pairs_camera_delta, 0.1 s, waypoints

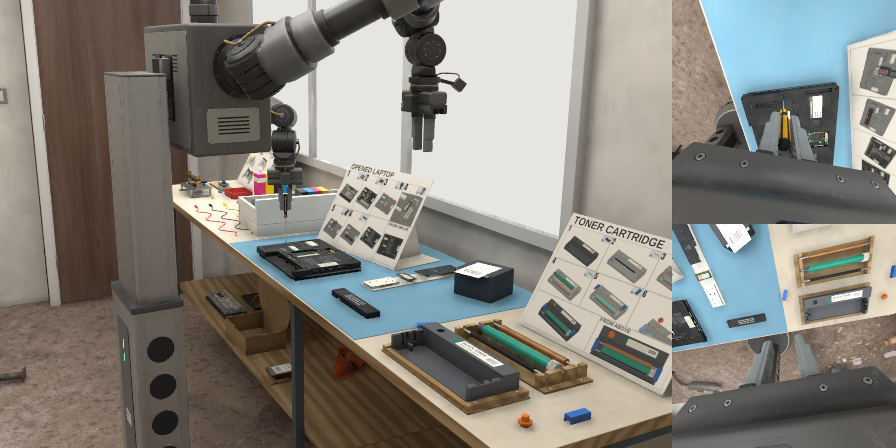R 194 -176 1617, 0 97 24, 48 21 -85, 30. L -163 -58 2321, 0 97 24, 99 -3 10, 14. Base. Camera 1457, 0 -97 -24

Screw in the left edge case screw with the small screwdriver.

R: position x=+1 y=+1 z=-1 rotation rx=-0.3 ry=+0.3 rz=+0.4 | L: position x=+1 y=+0 z=+0 rotation rx=+0.1 ry=-53.5 rz=-13.0 grip=-14 | base forward=+0 left=+0 turn_left=-0.1
